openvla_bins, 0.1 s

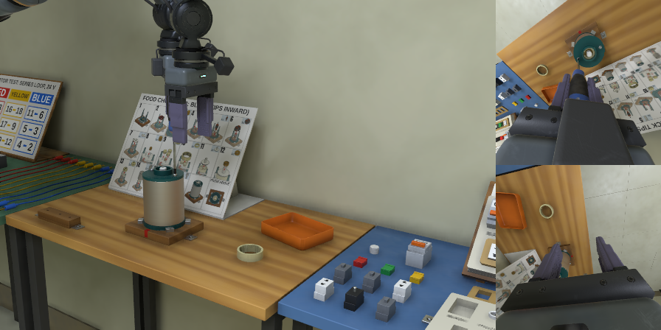R -103 -60 1052, -1 96 27, -56 22 -80, 62. L -164 -121 1244, -3 96 27, -28 -26 92, 30. Base. Camera 514, 1 -96 -27

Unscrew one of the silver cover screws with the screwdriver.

128 128 128 128 128 128 169 128 128 128 129 85 116 1 128 128 128
